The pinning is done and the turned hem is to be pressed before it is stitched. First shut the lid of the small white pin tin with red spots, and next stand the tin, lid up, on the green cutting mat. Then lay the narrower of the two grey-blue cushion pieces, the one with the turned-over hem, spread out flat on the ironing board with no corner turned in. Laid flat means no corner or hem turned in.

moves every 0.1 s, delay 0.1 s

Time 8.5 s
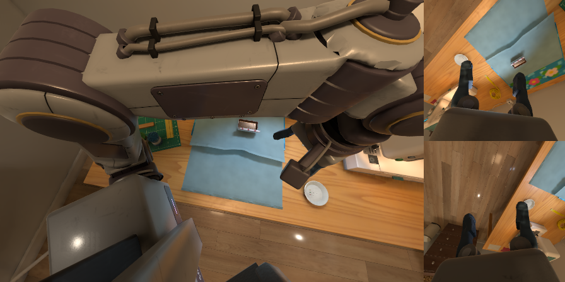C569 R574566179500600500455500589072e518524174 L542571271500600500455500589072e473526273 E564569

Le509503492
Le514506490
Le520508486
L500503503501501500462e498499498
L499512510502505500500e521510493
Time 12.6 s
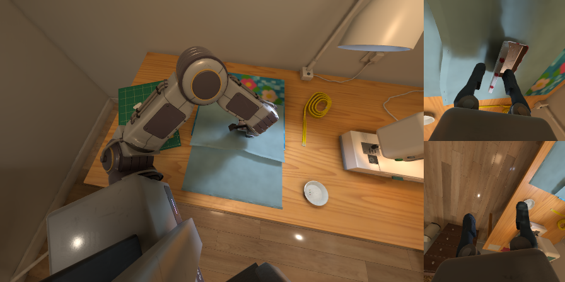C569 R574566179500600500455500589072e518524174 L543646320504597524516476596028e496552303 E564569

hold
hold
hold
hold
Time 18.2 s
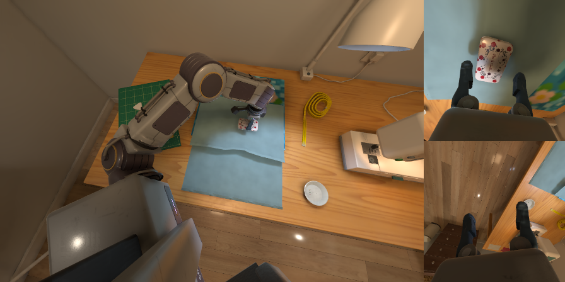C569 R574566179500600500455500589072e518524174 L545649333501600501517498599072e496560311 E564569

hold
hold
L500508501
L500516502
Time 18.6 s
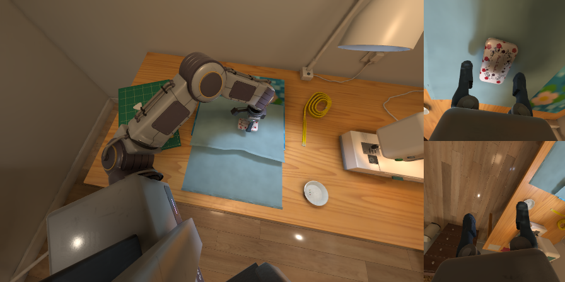C569 R574566179500600500455500589072e518524174 L545649332500600500517500599072e496560311 E564569

L500520502
L500519502
L500513502
L500507501
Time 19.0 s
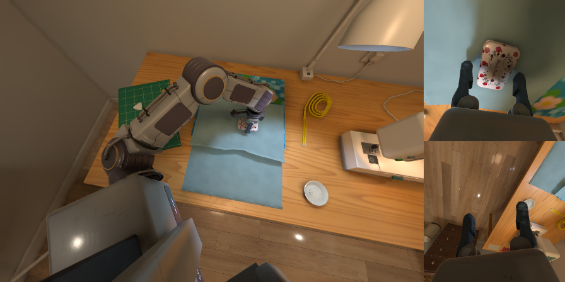C569 R574566179500600500455500589072e518524174 L545654332500600500517500599072e497564312 E564569

hold
L500501500500500500481
hold
L500500500
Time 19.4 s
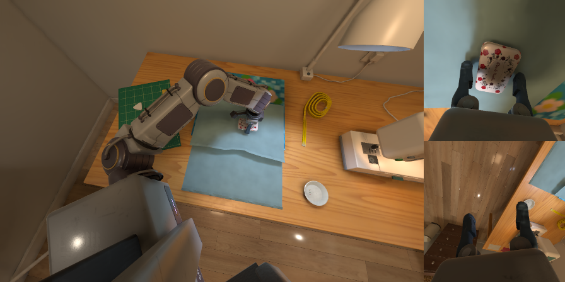C569 R574566179500600500455500589072e518524174 L545656333500600500517500599072e498565312 E564569

hold
hold
hold
hold
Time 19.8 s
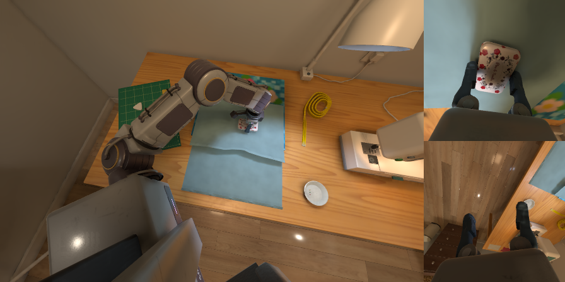C569 R574566179500600500455500589072e518524174 L545656333500600500517500599057e498565312 E564569

L500500500500500500496
hold
hold
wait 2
L500493500
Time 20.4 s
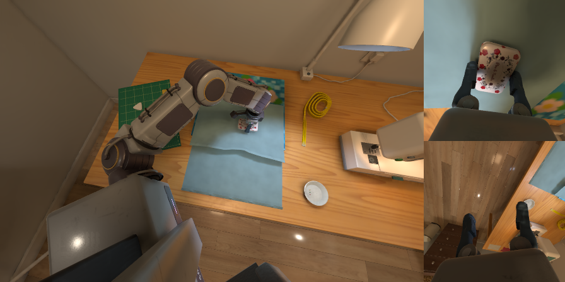C569 R574566179500600500455500589072e518524174 L545656333500600500517500599057e498565312 E564569

L500485500
L498473501
L494464502
L478464504e475470506
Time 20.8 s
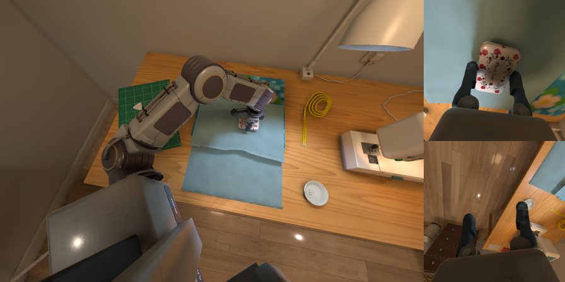C569 R574566179500600500455500589072e518524174 L545651333500600500517500599057e497562312 E564569

L460469508500501500500
L444480511
L435490512499502501500
L432497512499502501500
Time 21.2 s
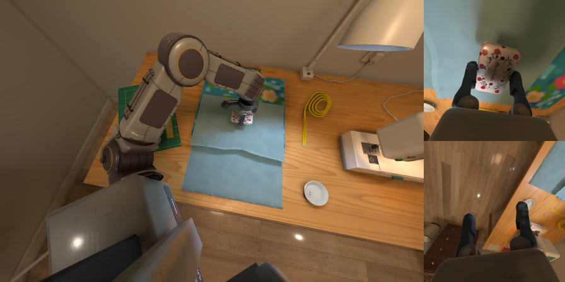C569 R574566179500600500455500589072e518524174 L533641335501600501517499599057e487552315 E564569

L430500512
L430501512
L429501512500501501500
L430501512500502501500
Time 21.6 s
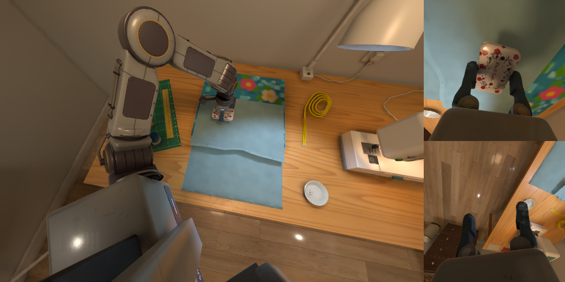C569 R574566179500600500455500589072e518524174 L511641340501600500519499598057e471546320 E564569

L430501512
L430501512499502501500e447495502
L430502511e453493497
L429502511499502501500e464489489
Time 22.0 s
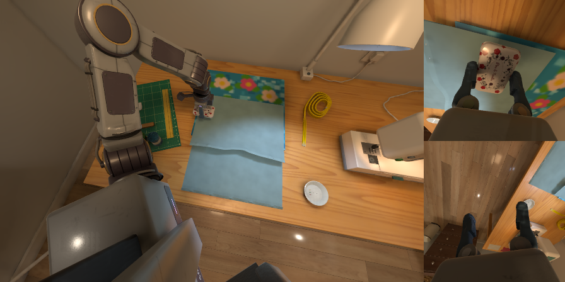C569 R574566179500600500455500589072e518524174 L491641343501600501520499598057e454542321 E564569

L429502512e479484483
L430501513e491482480
L430500513500501500500e498485483
L430500513e503489488
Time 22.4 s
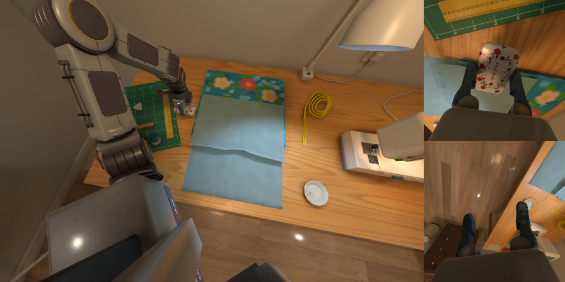C569 R574566179500600500455500589072e518524174 L469642347500600500522500597057e445539317 E564569

L430500513501501500500e507494494
L430500513501502500500e510500501
L430500513e510506508
L430502513e508514516
